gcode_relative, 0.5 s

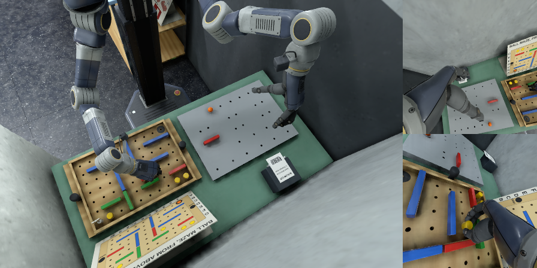R 548 -271 49, 1 -2 -100, 52 86 -1, 16, tips 15 32 124, 23 62 125, 6 62 125, -10 43 56, -22 42 51. L 648 96 464, -30 -29 -91, -93 -13 34, 96, tips 15 12 123, 21 -106 124, 4 -106 125, -13 -107 122, -28 -104 102. Base. Camera 808 -269 1035, -29 26 -92, 50 86 8

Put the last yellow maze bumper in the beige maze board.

T1 G91 G1 X-0.6 Y-0.3 Z-6.3 A0.0 B0.0 C0.0 S0.7
T1 M100 (thumb) -0.6 -6.4 2.5
T1 M100 (index) 0.8 2.1 1.3
T1 M100 (middle) 0.1 4.1 1.6
